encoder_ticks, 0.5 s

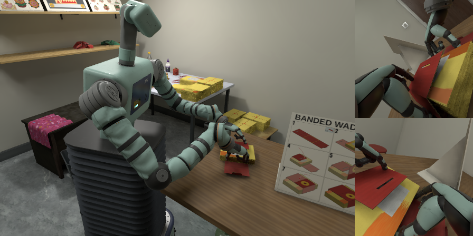R joints 47 17 -42 95 42 -86 88, 533 34 21, -1 34 -94, 100 5 0, 48, tips 13 -2 104, 13 81 104, 5 36 62. L joints 19 38 -23 113 36 -42 26, 530 158 32, 44 -24 -87, -76 41 -50, 48, tips 12 2 104, 13 -81 104, 5 -37 62. Torso joints 207. Base. Camera 493 -823 602, -24 87 -42, 96 27 1
2588,2237,1568,3129,2526,1074,3048,48,13,-2,104,13,81,104,5,36,62,2266,2484,1787,3329,2456,1574,2346,48,12,2,104,13,-81,104,5,-37,62,207,0,0,2048

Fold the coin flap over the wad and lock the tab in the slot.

2591,2230,1566,3123,2523,1073,3051,48,13,-2,104,13,81,105,5,36,62,2266,2484,1787,3328,2456,1574,2346,48,13,3,104,13,-81,104,5,-37,62,207,0,0,2048
